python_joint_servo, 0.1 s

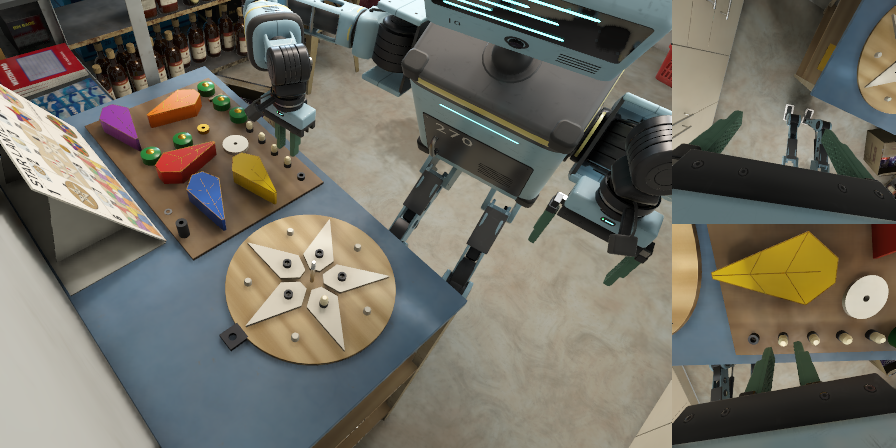R joints 129 82 -89 138 -83 94 -123, 345 -338 68, 0 0 -100, -1 -100 0, 28. L joints 157 57 -90 122 -58 104 -111, 376 251 238, 0 0 -100, 0 -100 0, 110. Torso joints 327. Base. Camera 934 151 784, -53 -30 -79, -59 80 9
right.servo_j([2.247, 1.433, -1.547, 2.417, -1.457, 1.648, -2.146])
right.gripper.move(0.028)
left.servo_j([2.740, 1.002, -1.571, 2.129, -1.013, 1.816, -1.943])
left.gripper.move(0.110)
torso.move(0.327)
base.move(0.000, 0.000, 0.000)

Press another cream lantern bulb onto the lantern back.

right.servo_j([2.240, 1.429, -1.552, 2.417, -1.467, 1.644, -2.141])
